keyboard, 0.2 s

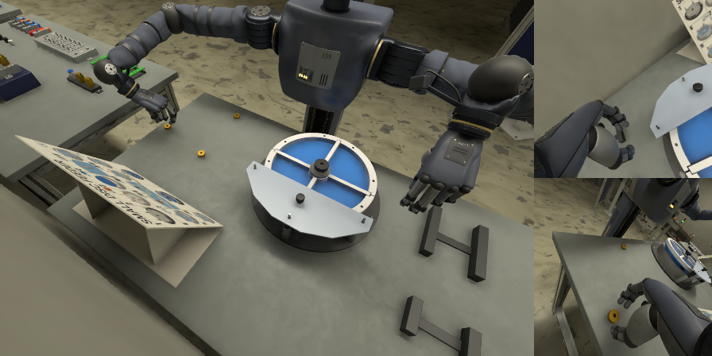R -379 597 720, 0 100 0, 100 0 0, 36, tips 15 21 124, 24 72 125, 6 73 126, -10 40 66, -21 39 59. L 294 398 262, 0 100 0, 51 0 86, 31, tips 15 -24 124, 24 -70 126, 6 -70 125, -10 -40 66, -22 -39 59. Base. Camera 641, 1 80 60, 100 -1 0

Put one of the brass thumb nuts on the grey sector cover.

R> f14 x1
